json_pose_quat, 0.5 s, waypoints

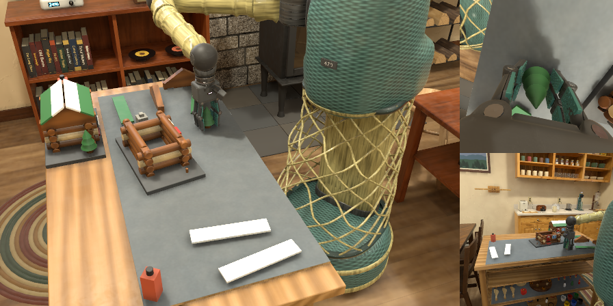R 514 -264 33, 0 1 -100, 94 -33 0, 46. Base. Camera 1498 678 851, -62 -53 -57, -65 76 -1
{"arm": {"position": [0.514, -0.264, 0.033], "rotation": [0.004, -0.817, -0.577, -0.002], "gripper": 0.046}, "base": [0.000, 0.000, 0.000]}

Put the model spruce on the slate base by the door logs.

{"arm": {"position": [0.520, -0.262, 0.051], "rotation": [-0.002, -0.817, -0.577, 0.001], "gripper": 0.038}, "base": [0.000, 0.000, -0.001]}
